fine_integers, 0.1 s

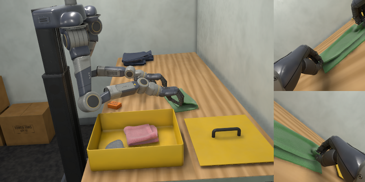R 565 -115 39, 49 4 -87, 87 7 49, 0, tips 16 42 123, 20 56 125, 4 53 125, -12 49 122, -28 51 110. L 499 107 37, 52 -2 -86, -85 4 -52, 0, tips 14 -47 121, 21 -54 125, 4 -52 124, -13 -50 122, -27 -52 109. Base. Camera 391 -1381 639, -4 93 -38, 100 1 -8
56456,-11490,3913,18670,20118,5270,0,1605,4155,12286,2024,5553,12531,384,5262,12466,-1247,4901,12179,-2807,5123,10959,49870,10740,3744,-18720,19647,-5465,0,1405,-4724,12075,2113,-5384,12469,378,-5248,12425,-1257,-5022,12183,-2729,-5184,10926,0,0,0

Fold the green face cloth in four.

55914,-11556,3481,18549,20153,5341,0,1725,5411,11777,2014,4703,12204,434,5023,12350,-1247,4895,12179,-2800,5119,10959,49138,10611,2869,-18731,19515,-5499,22,1643,-5348,11824,2039,-4656,12178,404,-5107,12345,-1258,-5016,12184,-2714,-5269,10926,-5,-13,0
